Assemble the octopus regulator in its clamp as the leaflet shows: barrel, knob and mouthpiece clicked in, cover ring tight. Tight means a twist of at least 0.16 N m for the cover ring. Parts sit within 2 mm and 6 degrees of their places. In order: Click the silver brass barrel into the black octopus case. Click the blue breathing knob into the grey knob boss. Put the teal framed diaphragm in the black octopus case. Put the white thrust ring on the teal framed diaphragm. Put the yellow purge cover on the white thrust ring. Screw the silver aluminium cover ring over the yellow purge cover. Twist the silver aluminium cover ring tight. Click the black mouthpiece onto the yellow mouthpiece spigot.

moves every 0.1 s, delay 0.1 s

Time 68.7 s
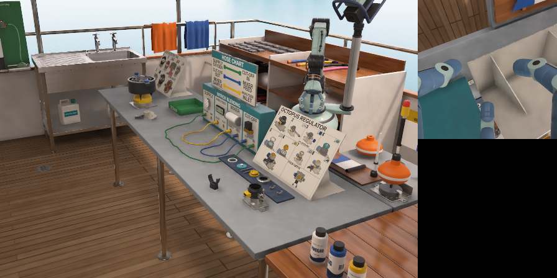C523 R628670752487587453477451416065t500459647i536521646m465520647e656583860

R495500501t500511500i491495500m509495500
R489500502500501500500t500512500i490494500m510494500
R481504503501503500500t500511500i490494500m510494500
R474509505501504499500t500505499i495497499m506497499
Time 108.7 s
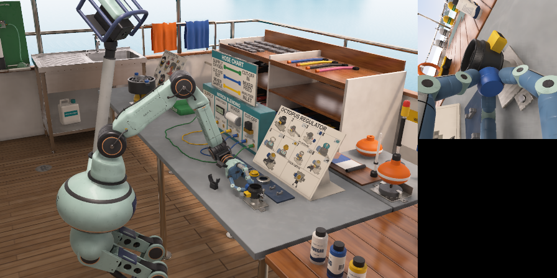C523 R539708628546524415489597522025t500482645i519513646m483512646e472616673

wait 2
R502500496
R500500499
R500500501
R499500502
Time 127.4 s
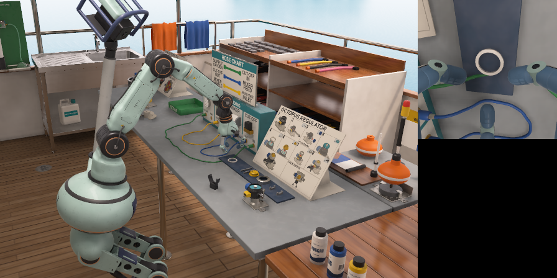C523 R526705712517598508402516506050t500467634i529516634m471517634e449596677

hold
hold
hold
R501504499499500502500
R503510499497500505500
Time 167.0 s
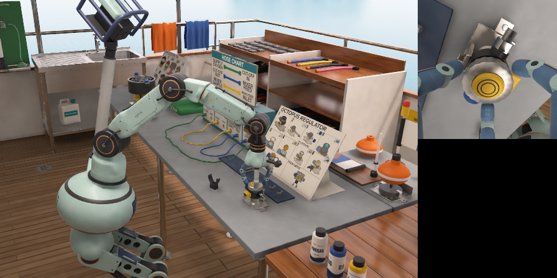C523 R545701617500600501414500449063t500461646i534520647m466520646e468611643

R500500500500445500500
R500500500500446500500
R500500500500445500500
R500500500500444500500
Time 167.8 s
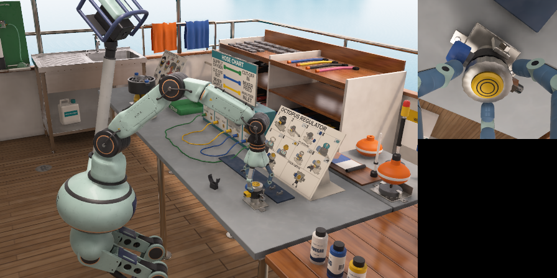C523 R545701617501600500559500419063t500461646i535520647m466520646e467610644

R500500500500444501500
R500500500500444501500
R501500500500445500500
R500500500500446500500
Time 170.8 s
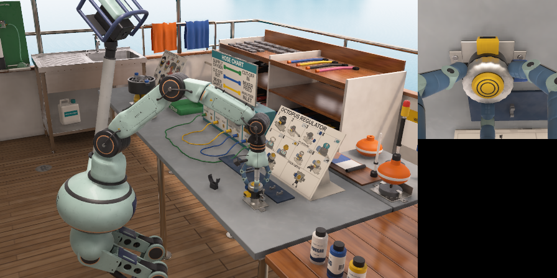C523 R545701617500600501516499599053t500466646i530517646m470518646e467611643

R500500501500556500500
R500499500500555500500
R500499500500555500500
R500500500500555500500
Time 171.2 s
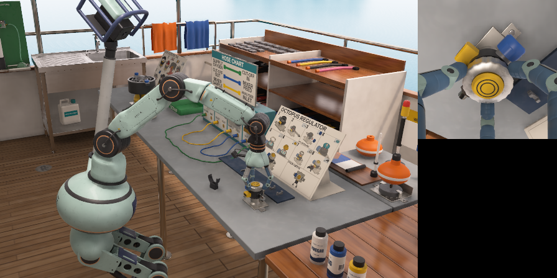C523 R545701617500600500584500555053t500466646i530517646m470517646e467610643

R500500500500555500500
R500499500500555500500
R501499500500556499500
R501500500500556499500
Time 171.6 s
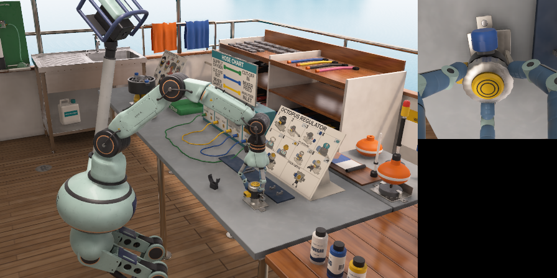C523 R545701617500600501597500475053t500466646i530517646m470517646e468611643

R500500500500555500500
R500499500500555500500
R501499500500555500500
R500500500500556500500
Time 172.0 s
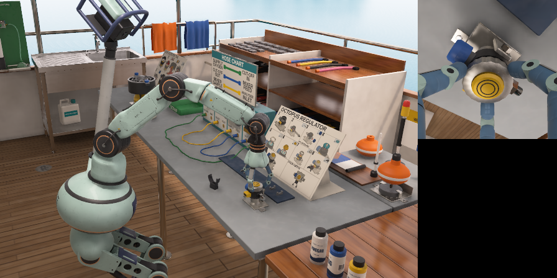C523 R545701617500600501546500411053t500466646i530517646m470517646e467610643

R500500500500555500500
R500499500500555500500
R500499500500556500500
R500500500500555500500
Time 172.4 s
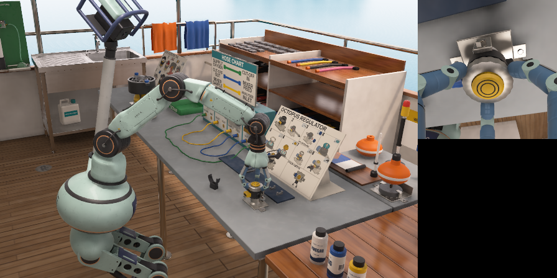C523 R545701617500600501465501406053t500466646i530517646m470517646e468611643

R500500500500555500500
R500499500500555500500
R500499500500556500500
R500500500500555500500
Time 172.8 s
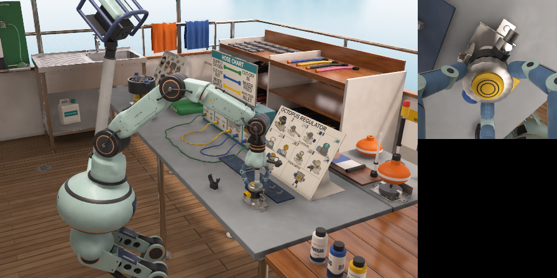C523 R545701617500600501411501454053t500466646i530517646m470517646e468611643

R500500500500542500500
R500499500500520500500
hold
hold
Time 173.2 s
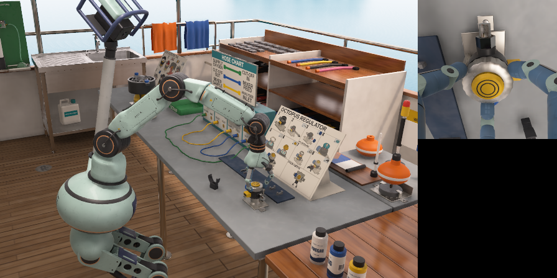C523 R545701617501600501401500511053t500466646i530517646m470517646e467610643

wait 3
R499499500
hold
hold
Rt500509498i489494497m511494497
Rt500501500i499500500m501500500
Rt500498500i502501500m498501500
Rt500496500i503502500m497502500
hold
Ri502501500m498501500
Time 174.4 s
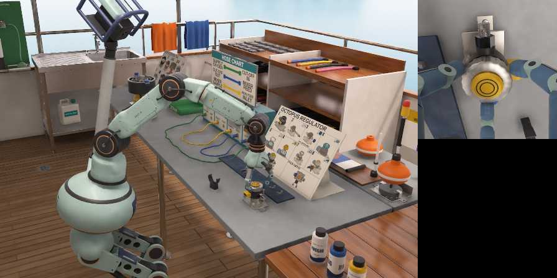C523 R545701617501600501401500511059t500462647i533518647m468519647e467610643

Ri501501500
Rt500499500m499501500
R500500500500488500500
R500500500499466500500
R500500500499450500500
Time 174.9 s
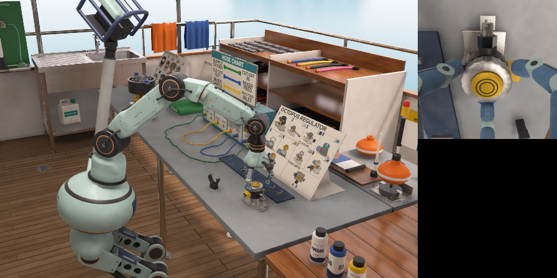C523 R545701617501600501400501497062t500461647i534519647m466520647e467610643

R500500500500445500500
R500500500500445500500
R500500499500445500500
R500500500500445500500
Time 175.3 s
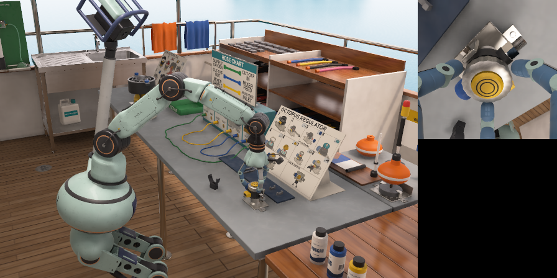C523 R545701617501600500434501425063t500460647i534519647m466520647e467610644

R500500500500444500500
R500500500500445500500
R500500500500445501500
R500500500500445501500
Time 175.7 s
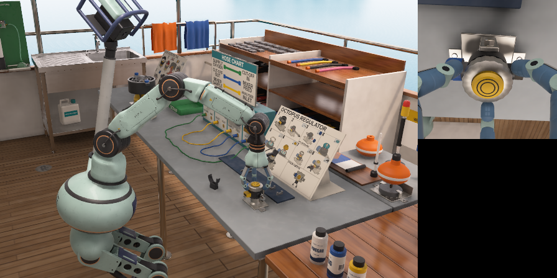C523 R545701617501600501501501400063t500460647i534519647m466520647e467610643

R500500500500445500500
R500500500500445500500
R500500500500445500500
R501500500500445500500
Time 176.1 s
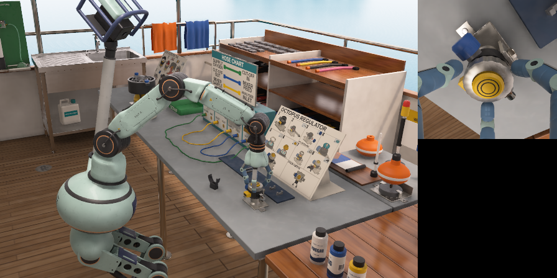C523 R545701617500600500581500441063t500460647i534519647m466520647e467610643

R500500500500445500500
R500500500500445500500
R500500500500445500500
R500500500500445500500
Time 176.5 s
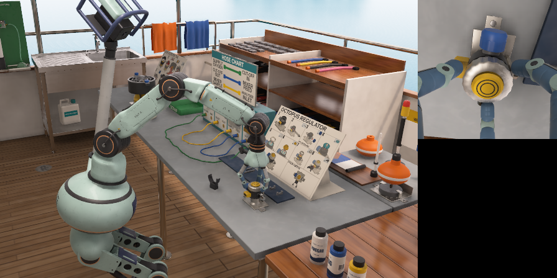C523 R545701617501600501598499521063t500460647i534519647m466520647e467610643

R500500500500445500500
R500500500500445500500
R500500500499445500500
R500500500499445500500
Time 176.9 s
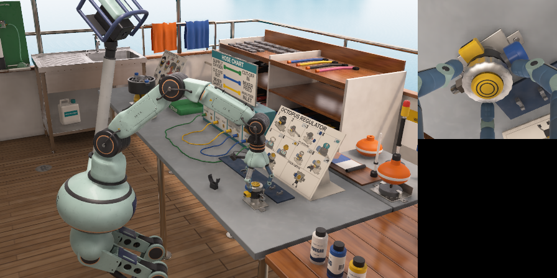C523 R545701617501600501559499581063t500460647i534519647m466520647e467610643

R500500500500445500500
R500500500500445500500
R500500500500445500500
R500500500500445500500
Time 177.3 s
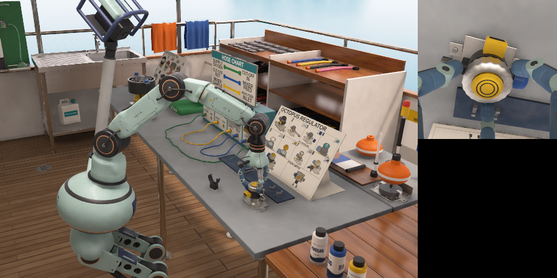C523 R545701617501600501470499595063t500460647i534519647m466520647e467610643

R500500500500445500500
R500500500499457500500t500505500i496498500m504497500
R500500500499478500500
Rt500505500i496498500m504497500
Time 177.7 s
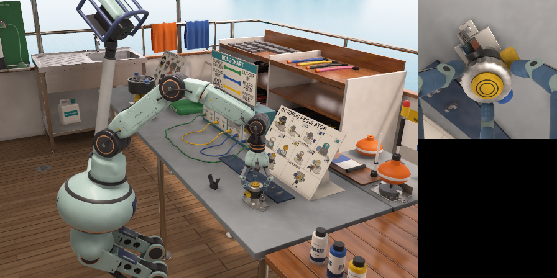C523 R545701617500600500416500554059t500463647i532518647m468519647e467610643

Rt500501500i496498500m501500500
Rt500506498i493496498m508496498
Rt500513496i485491495m516491495
Rt500518494i479488491m522487491
hold
R500499500500513500500
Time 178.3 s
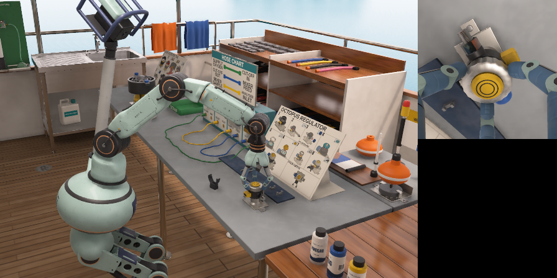C523 R545701617500600500415500553053t500466646i530517646m470517646e467610643

R500499500500535500500i480489492
R500499500500549500500
R500499500500554500500
R500499500500555500500
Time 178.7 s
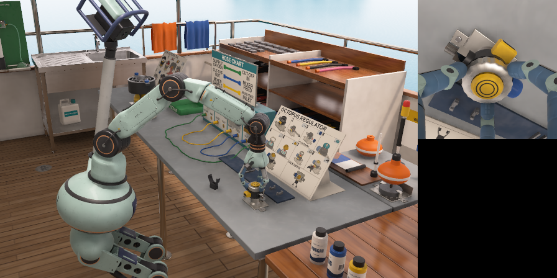C523 R545701617500600500446500584053t500466646i530517646m470518646e467610643

R500499500500555499500
R500499500500555499500
R500499500500556500500
R500499500500555500500
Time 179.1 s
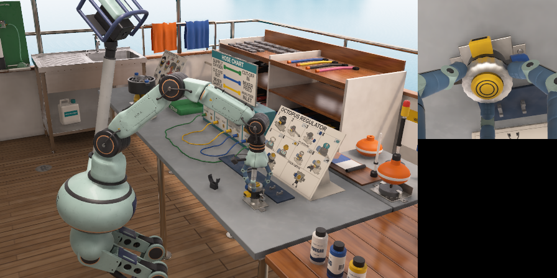C523 R545701617501600500536499593053t500466646i530517646m470518646e467610643

R500499500500555500500
R500499500501555500500
R500499499501555500500
R500499499500555500500
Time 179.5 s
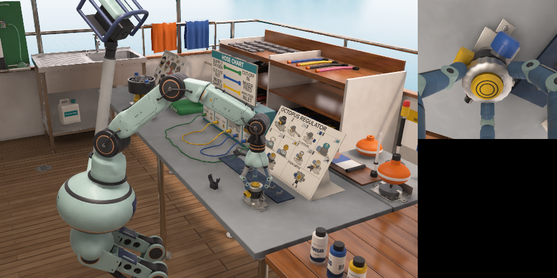C523 R545701617500600501593499536053t500466646i530517646m470518646e467610643

R500499500500555500500
R500499500500555500500
R500499499500556500500
R500499500500556500500
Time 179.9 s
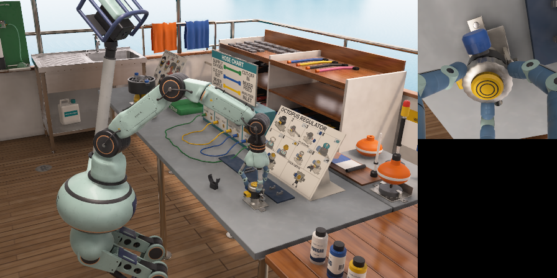C523 R545701617500600501589500455053t500466646i530516646m470518646e468611643

R499499500500555500500i479491492m520486492
R499499500500555500500
R499499500500556500500
R499499500500556500500
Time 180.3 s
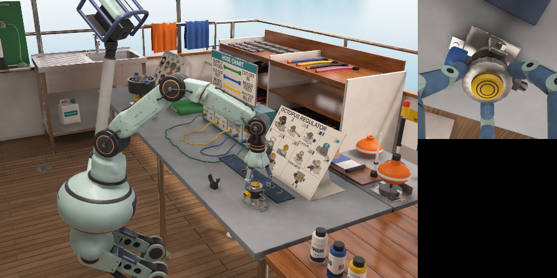C523 R545701617500600501527501404053t500466646i530517646m470517646e468611643

R499499500500555500500
R499499500500555500500
R499499500500555500500
R499499500500556500500
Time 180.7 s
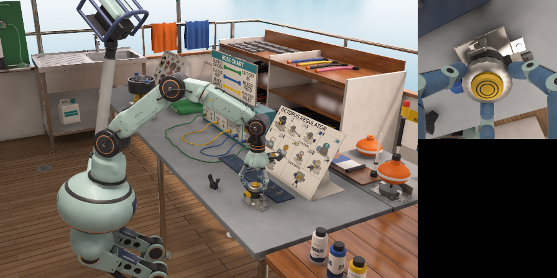C523 R545701617501600501446501416053t500466646i529517646m470517646e467610643

R499499500500555500500
R499499500500556500500
R500499500500555500500
R500499500500543501500
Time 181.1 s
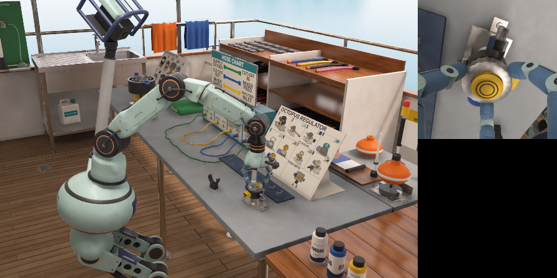C523 R545701617501600501401501483053t500466646i529517646m470517646e467610643

R500499500500521500500
R500499501500505500500
hold
hold
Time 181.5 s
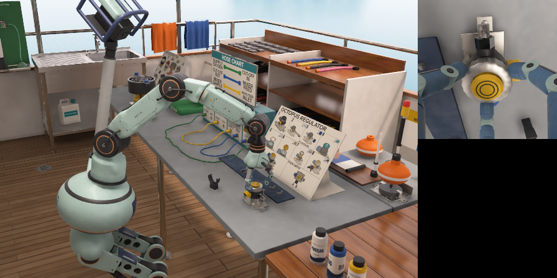C523 R545701617500600501401500512053t500466646i529517646m470517646e467610643

Rt500508498i490494497m511493497
Rt500499500i500499500m501500500
Rt500498500i502501500m498501500
R500500500t500496500i503502500m496502500
hold
Rm498501500
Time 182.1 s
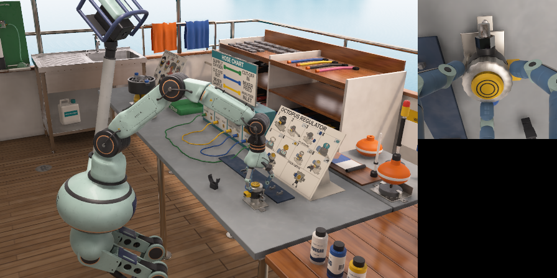C523 R545701617500600501401500512059t500462646i532519646m467518647e468611643

Ri501501500m499501500
Ri501501500
R500500500500488500500
R500500500500466500500t500499500i501500500
R500500500500450500500
